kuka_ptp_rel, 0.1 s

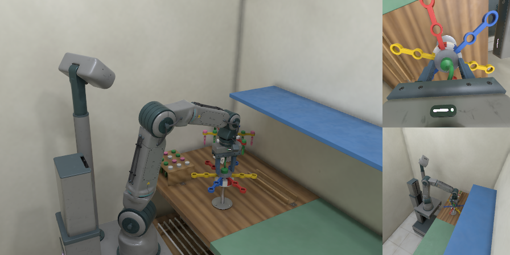R joints 44 7 56 107 -6 69 -69, 462 55 170, 0 1 -100, -99 13 0, 56. Torso joints 376. Base. Camera -286 -1035 934, 43 81 -40, 89 -46 3

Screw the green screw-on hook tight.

PTP_REL {A1 0.10, A2 -0.34, A3 -0.03, A4 0.28, A5 0.08, A6 -0.53, A7 -0.04}
GRIP(15.6)
